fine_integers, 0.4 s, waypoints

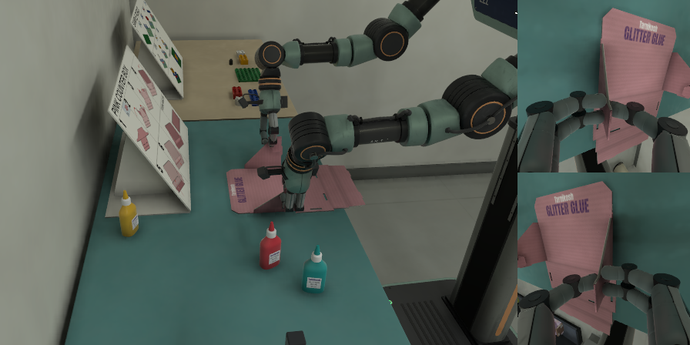R 604 -117 910, 3 45 -89, 0 -89 -45, 2, tips 0 -14 130, 12 5 129, -12 5 130. L 609 108 906, 2 -46 -89, -2 -89 46, 1, tips 0 13 130, 12 -5 127, -12 -6 130. Base. Camera 841 962 1525, -16 -83 -53, -99 17 3
60360,-11688,90980,-26701,159,-404,168,0,-1357,13024,1151,536,12869,-1152,504,12994,60860,10774,90615,26675,-271,278,126,0,1286,12994,1152,-534,12721,-1152,-567,12965,0,0,0

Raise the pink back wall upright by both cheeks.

58857,-10014,91393,-26594,-867,-3939,0,0,455,11774,1151,-749,12029,-1151,-910,12153,59119,9886,91149,26581,-917,3855,0,0,-279,12016,1152,766,11750,-1151,673,12237,1,9,5
